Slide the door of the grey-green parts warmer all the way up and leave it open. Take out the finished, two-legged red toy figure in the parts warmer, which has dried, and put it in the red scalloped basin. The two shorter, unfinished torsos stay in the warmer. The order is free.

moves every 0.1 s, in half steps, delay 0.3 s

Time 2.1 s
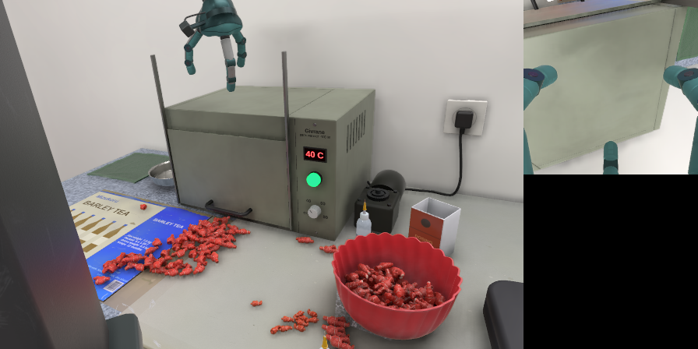C523 R476526461490594533467465588119t500431653i558534653m442534653e459463394

R502490527519528516500t500508500i490494500m510494500
R500494526519528516500t500508500i490494500m510494500
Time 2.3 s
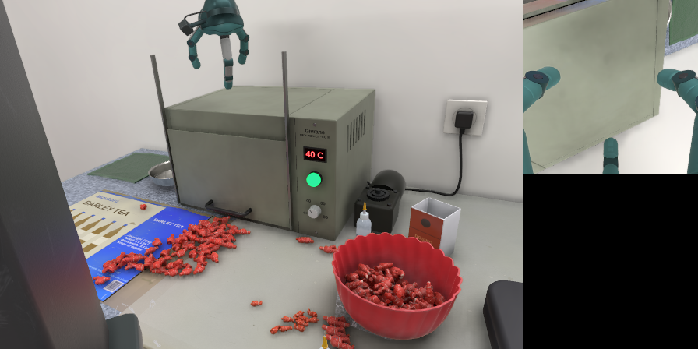C523 R476524465488591541479458588108t500434653i553530653m447530653e460462394

R499496524521528515500t500508500i490494500m510494500
R497498519519528516500t500508500i490494500m510494500
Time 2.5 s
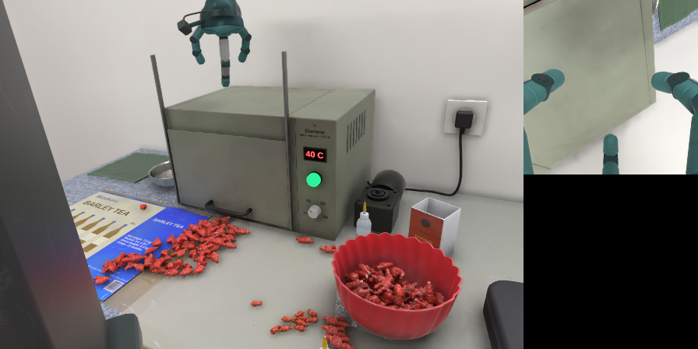C523 R476523468488587548490451586096t500439653i547527653m453527653e462465393

R496498512519528516500t500508500i489494500m511494500
R495498509519526516500t500511500i489494500m511494500
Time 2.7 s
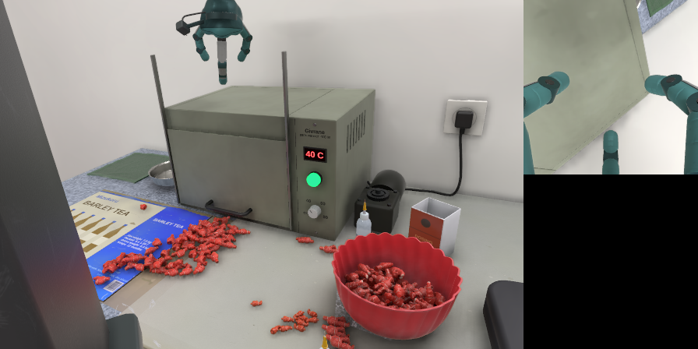C523 R476522471489583555502444583083t500444653i541524653m459524653e463469391

R494500500517526517500t500512500i489493500m511493500
R493500492517528517500t500513500i495497500m505497500
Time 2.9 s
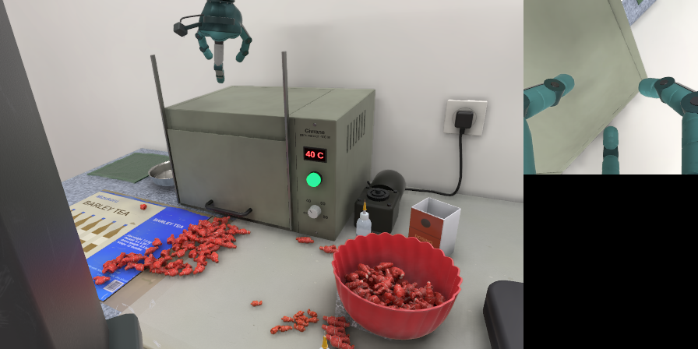C523 R476522473490578562514439578071t500450653i535520653m465520653e463474389

R490502485516528519500t500513499i494497499m506497499
R489504477516528518500t500513499
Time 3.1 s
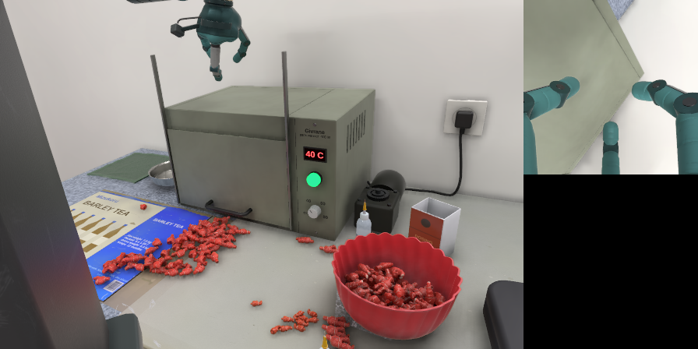C523 R475522474492573568524435572056t500456653i528516653m472516653e463481387

R490502470514530518500t500504499i493496498m507496498
R489504461512530519500t500512495i480489491m520489491
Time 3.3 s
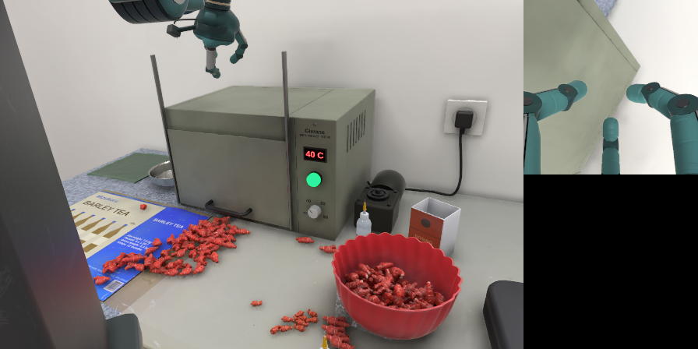C523 R475522473495568573536433565044t500465653i524514653m476514653e463487384

R488506453512530519500t500503500i500500501m500500501
R487510445509530518500t500508498i494496497m506496497
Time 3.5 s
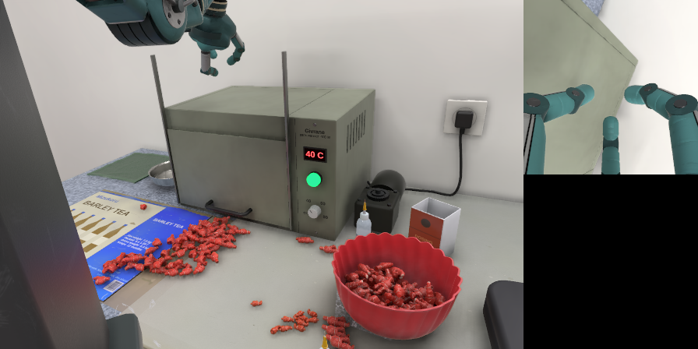C523 R474522470499564577547433557035t500473652i522512652m479512652e462495379

R487510441507532519500t500498503i509505504m490506504
R485512435505532519500
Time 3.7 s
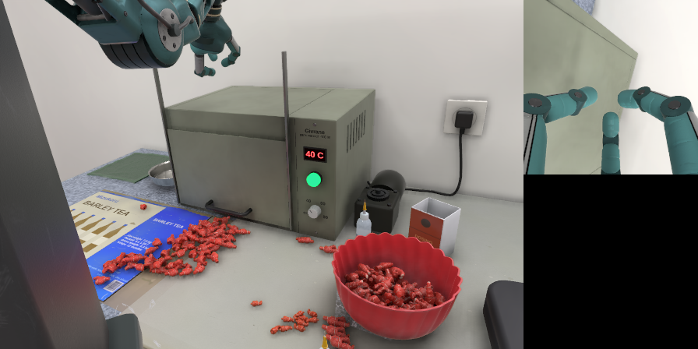C523 R473522466503561579557434549016t500478650i511507648m489506648e461502375

R485516430505532519500i507504503m493504503
R484518427505532517500
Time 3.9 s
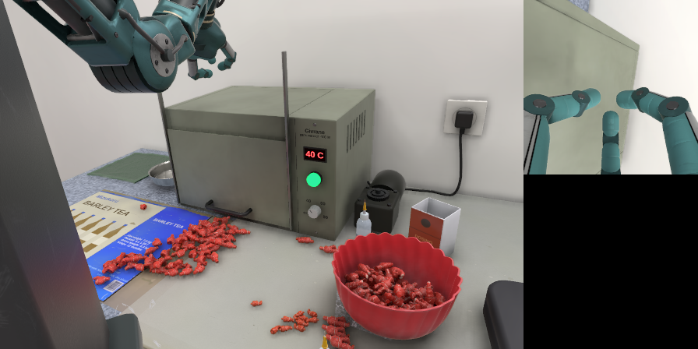C523 R471523460508559580566437540017t500480650i513508649m487507649e459509368

R483520423505530517500t500499500
R480520422503530518500
